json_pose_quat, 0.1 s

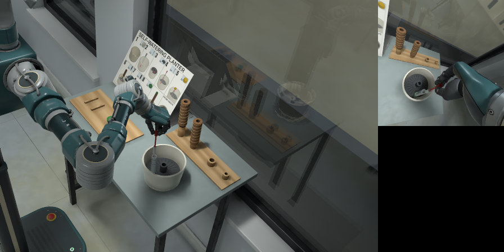R 404 -326 293, 0 1 -100, 91 -42 0, 4, tips 15 36 125, 24 53 126, 6 57 126, -10 41 62, -21 40 57. Base. Camera -267 -1147 1313, 52 52 -68, 77 -62 12
{"arm": {"position": [0.404, -0.326, 0.293], "rotation": [0.003, -0.843, -0.538, -0.002], "gripper": 0.004, "thumb": [0.015, 0.036, 0.125], "index": [0.024, 0.053, 0.126], "middle": [0.006, 0.057, 0.126], "ring": [-0.010, 0.041, 0.062], "little": [-0.021, 0.040, 0.057]}, "base": [0.000, 0.000, 0.000]}

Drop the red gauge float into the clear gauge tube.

{"arm": {"position": [0.406, -0.324, 0.282], "gripper": 0.000, "thumb": [0.016, 0.040, 0.124], "index": [0.024, 0.052, 0.126], "middle": [0.006, 0.055, 0.125]}}
